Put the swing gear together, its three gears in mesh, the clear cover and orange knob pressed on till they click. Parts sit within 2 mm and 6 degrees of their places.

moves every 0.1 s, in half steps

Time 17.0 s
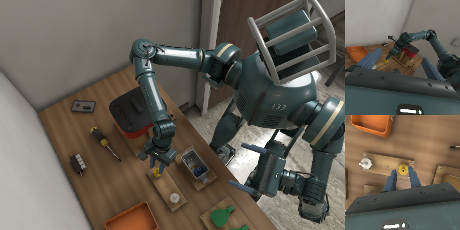C559 R474758346481594471417501555031e463690432 L538702329409507541540483590110e616768311

R500508500
R500516500
R500526502500498502500
R500530502
R500528500
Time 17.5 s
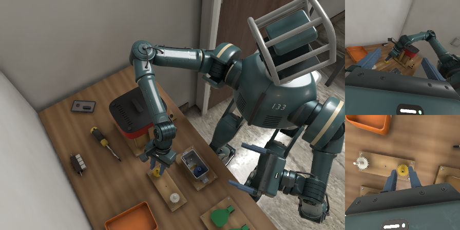C559 R474763346481594471416500555031e463692431 L538702329409507541540483590110e616768311

R500522498
R500512500
hold
hold
R500500500500500500469
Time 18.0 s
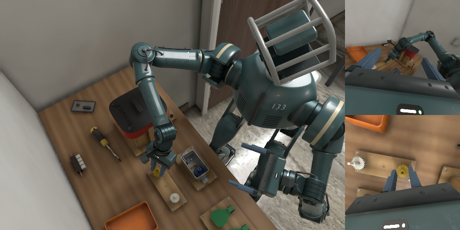C559 R474766346481594471416500555031e462693431 L538702329409507541540483590110e616768311

hold
hold
hold
hold
hold
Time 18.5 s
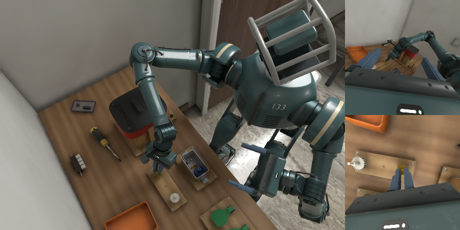C559 R474766346481594471416500555010e462693431 L538702329409507541540483590110e616768311

hold
hold
R500486500
R502470500
R512448502
R528432504
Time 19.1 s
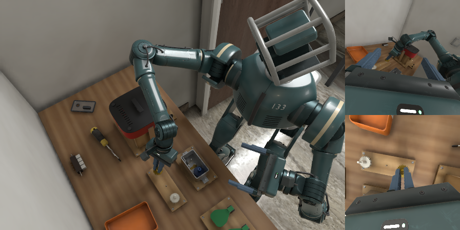C559 R475758346481594471416500555010e463691432 L538702329409507541540483590110e616768311

R555430510e516458501
R581436515500500498500e520454494
R598452519
R604472520
R604504520
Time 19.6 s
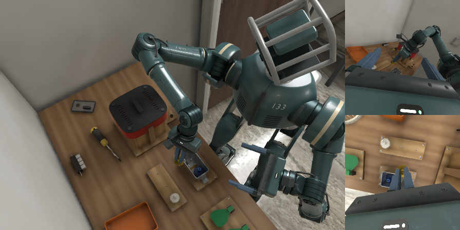C559 R498746351481594471416500555010e468681430 L538702329409507541540483590110e616768311

R596530518
R569548513
R538550506e507504465
R514536503e504504480
R504518501
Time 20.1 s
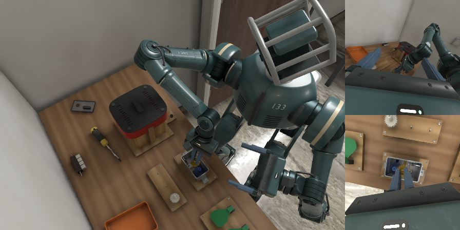C559 R511756353482594471416501555010e471680419 L538702329409507541540483590110e616768311

R500508500
R500506500
hold
hold
hold
R500506500
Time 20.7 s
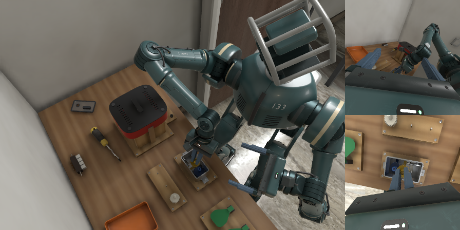C559 R511757353482594471416501555010e471680419 L538702329409507541540483590110e616768311

R500512502498500500500
R502514502
R500514500
R500518500
R500522500
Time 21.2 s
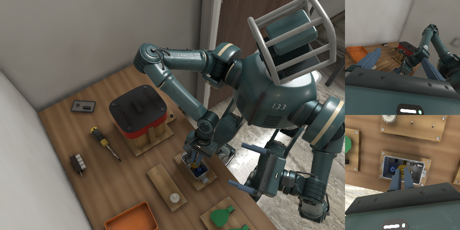C559 R511761353482594470416501555010e470682418 L538702329409507541540483590110e616768311

R500524500
R500520500
R500512500
hold
hold
R500502500500500500510
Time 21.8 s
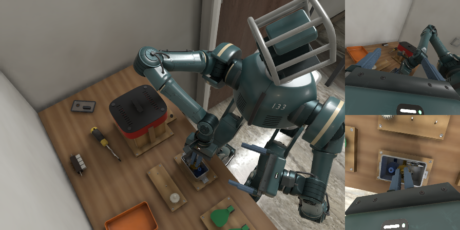C559 R511765354482594470416501555010e470684416 L538702329409507541540483590110e616768311

R500502500500500500506
hold
hold
R500496500
R500486500
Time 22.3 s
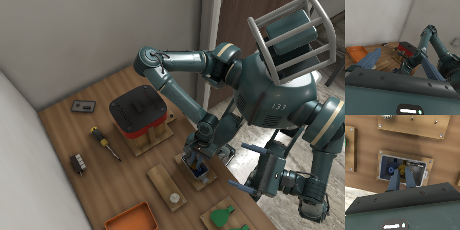C559 R511764354482594470416501555016e470684416 L538702329409507541540483590110e616768311

R498470498500500500517
R496446491500498500500
R490430481500496500500e510468522
R474430458500494500500
R461442434502492500500
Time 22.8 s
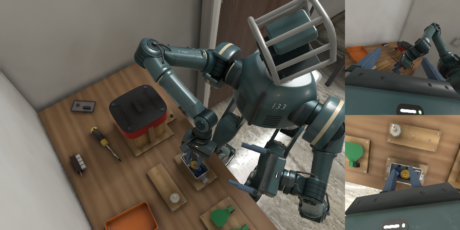C559 R507749347483594470414501552033e471679420 L538702329409507541540483590110e616768311

R450468418502492500500
R447492413502492500500
R447514413500492500500
R450528416500492502500
R459534432500494502500
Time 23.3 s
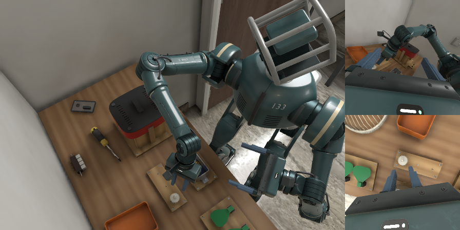C559 R494750325485594470411500545033e472684410 L538702329409507541539483590110e616768311

R471534453500496502500e507520469
R485524476
R494512491498498500500
R498504498
hold
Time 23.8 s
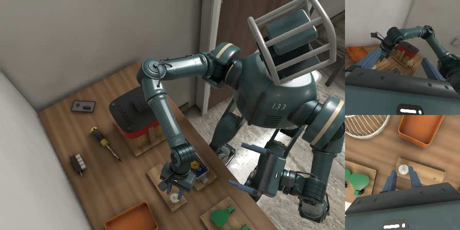C559 R491754320485594469410500544033e473688406 L538702329409507541540483590110e616768311

hold
hold
R502508500
R502520500
R502532500
R500538500
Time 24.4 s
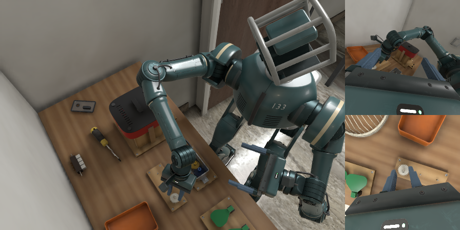C559 R491759320485594469410500544033e472689405 L538702329409507541540483590110e616768311

R500536500
R500528500
R502516502
hold
R500500500
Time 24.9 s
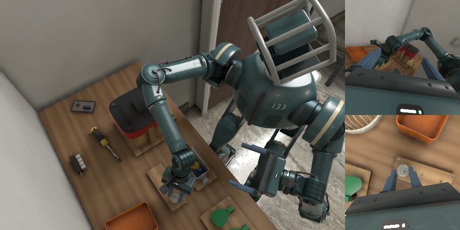C559 R491764321485594469410500544033e472692404 L538702329409507541540483590110e616768311

R500498500498500500467
R500500500
hold
hold
hold
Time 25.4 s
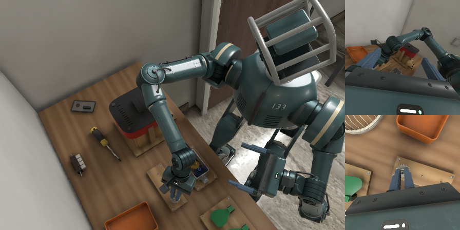C559 R491764321485594468410501544011e471692405 L538702329409507541540483590110e616768311

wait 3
R500488500
R500472500
R502452502500496500500
R505440513500490500500
R516436538500486500500
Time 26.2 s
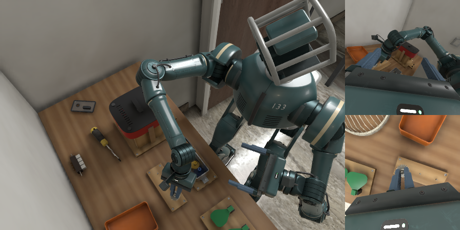C559 R492755322486594468409501541011e471689407 L538702329409507541540483590110e616768311

R528442563502484500500e490464557
R536460583502482500500
R540480592502480500500
R539498596500480498500
R539510594500480498500
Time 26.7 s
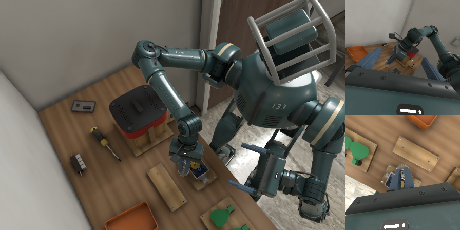C559 R501746343492594466403500525011e467683425 L538702329409507541540483590110e616768311

R537522586500482498500e487508561
R531528574502484500500
R520532549502490500500
R510530522
R505522507500498498500
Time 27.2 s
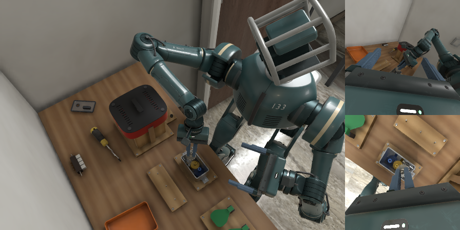C559 R507753358495594465401500514011e464686435 L538702329409507541540483590110e616768311

R502512502
R500506500
R500504500
hold
R500502500
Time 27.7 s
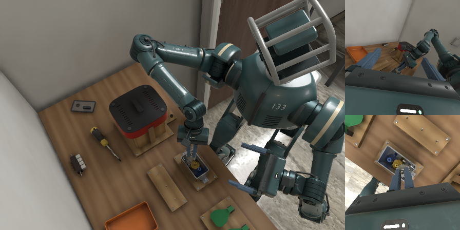C559 R508755359496594465401501514011e464687435 L538702329409507541540483590110e616768311

hold
hold
R500502500500500498500
R500506502499500496500
R500510502
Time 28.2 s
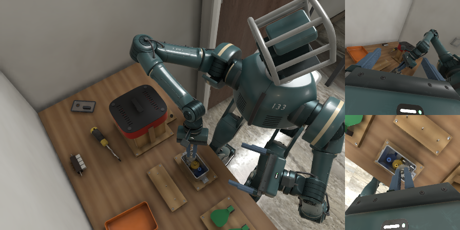C559 R507756359498594465401503514011e464688436 L538702329409507541540483590110e616768311

R500512500
R502512498
R500514500
R500518500
R500520500
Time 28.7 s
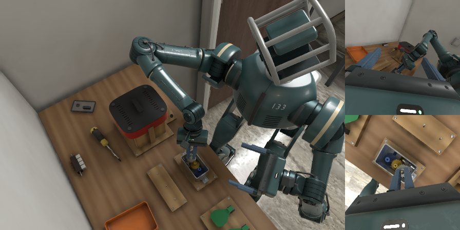C559 R508760359498594465401503514011e463690435 L538702329409507541540483590110e616768311

R500520500
R500518500
R500510500
hold
hold
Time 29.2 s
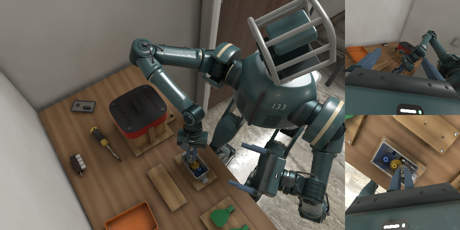C559 R508762359498594465401503514011e462692434 L538702329409507541540483590110e616768311

R500502500500500500510
R500502500500500500506
R500500500
hold
R500492500
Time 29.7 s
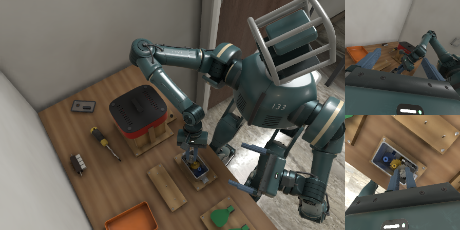C559 R508763359498594465401503514017e462692434 L538702329409507541540483590110e616768311

R500478500
R493460503500500500539e507478516
R482442506
R467430513502500500500
R448422522
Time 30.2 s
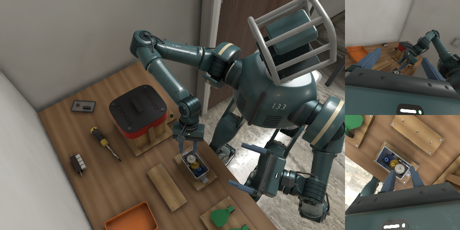C559 R503749361498594465401503514043e463688441 L538702329409507541540483590110e616768312

R435420529502500500500
R427424534502498500500
R425428535504498501500
R423432537
R420438540502500500500e510510549
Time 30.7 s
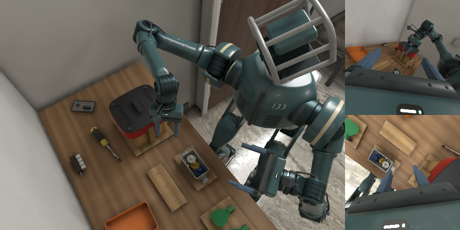C559 R483729370498594467401502513056e464691458 L538702329409507541540483590110e616768312

R417444544502500500500
R415448545502500500500
R410454546504500501500
R410464548
R408472550502498500500
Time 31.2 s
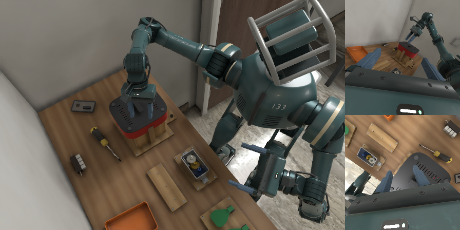C559 R460717382498595468401502512056e466695468 L538702329409507541540483590110e616768311

R407480554502498500500
R406490556e505510517
R406500556504500501500e505508515
R406510556e502510511
R406520556
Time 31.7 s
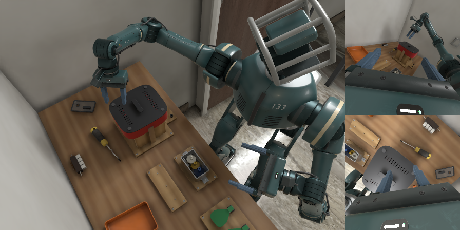C559 R435716397499595470401502511056e467699472 L538702329409507541540483590110e616768311

R408530556502500502500
R413538555
R415546554504498501500
R419554552
R422560549
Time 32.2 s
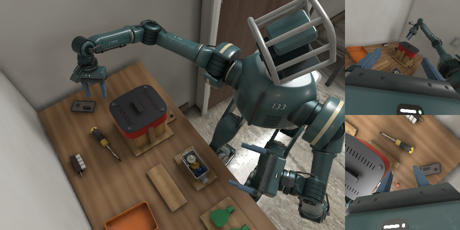C559 R412728411499596472401502510056e466702473 L538702329409507541540483590110e616768311

R426566548502500502500
R431572545
R434576541502500502500
R439582538e487506477
R448586534504498501500e489510473
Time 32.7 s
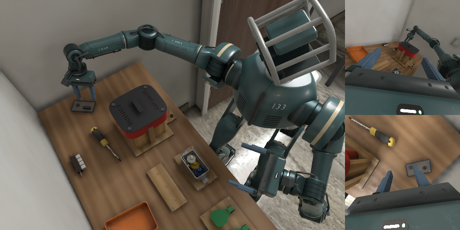C559 R395748423498596473400501510056e464705469 L538702329409507541540483590110e616768311

R455590529e486516468
R467582520e489516473
R481562512e495518487
R492538507e500514498
R497520503
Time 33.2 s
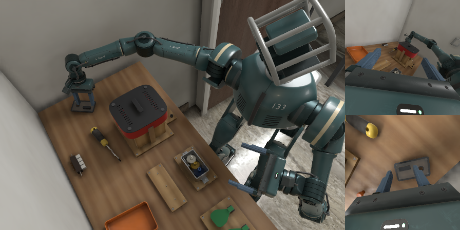C559 R389765427498597474400500509056e462710463 L538702329409507541540483590110e616768311

hold
R500500498
R500500498
hold
hold
R496512499500500502500
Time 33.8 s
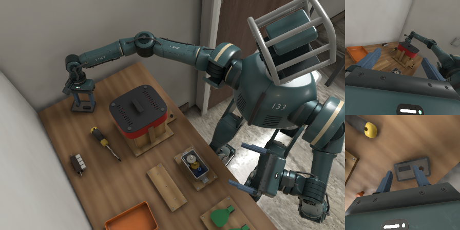C559 R389765427498597474400500509056e462710463 L538702329409507541540483590110e616768311

R492526498
R492534498
R497530497
R498518500502500502500
hold
